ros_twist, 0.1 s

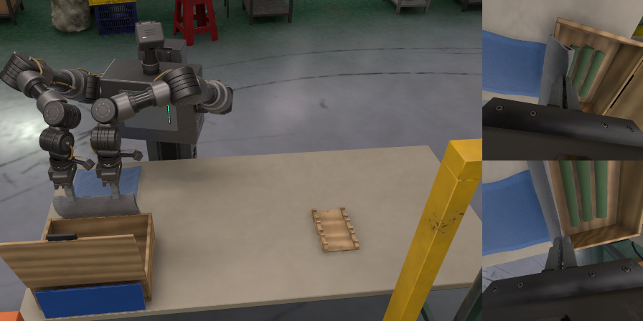R 574 -133 238, 8 2 -100, 97 23 9, 4. L 544 4 238, 9 2 -100, 97 23 9, 4. Base. Camera 1569 519 1259, -77 -9 -63, -12 99 1

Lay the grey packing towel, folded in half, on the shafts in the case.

right_twist: {linear: {x: 0.095, y: 0.023, z: -0.057}, angular: {x: 0.05, y: -0.21, z: -0.02}}
right_gripper: {position: 0.000}
left_twist: {linear: {x: 0.099, y: 0.023, z: -0.052}, angular: {x: 0.06, y: -0.17, z: 0.02}}
left_gripper: {position: 0.000}
cmd_vel: {linear: {x: 0.000, y: 0.000}, angular: {z: 0.00}}
